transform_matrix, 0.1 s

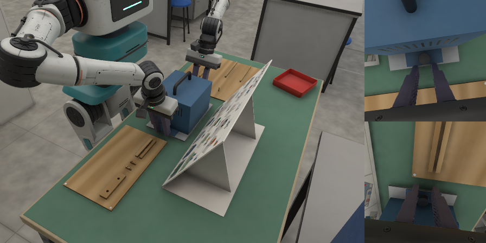R 381 -174 23, 0 26 -97, -100 -3 -1, 27. L 376 86 24, 0 -26 -96, -100 -4 1, 27. Base. Camera 769 -787 686, -35 68 -65, 87 50 5
right matrix: 0.030 -1.000 0.000 0.381 -0.965 -0.029 0.262 -0.174 -0.262 -0.008 -0.965 0.023; gripper: 0.027
left matrix: 0.035 -0.999 0.004 0.376 -0.964 -0.035 -0.264 0.086 0.264 0.005 -0.965 0.024; gripper: 0.027
base: 0.000 0.000 0.000

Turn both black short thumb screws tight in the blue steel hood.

right matrix: 0.029 -1.000 -0.004 0.389 -0.965 -0.029 0.260 -0.162 -0.260 -0.004 -0.966 0.023
left matrix: 0.036 -0.999 0.006 0.369 -0.965 -0.036 -0.261 0.073 0.261 0.004 -0.965 0.023
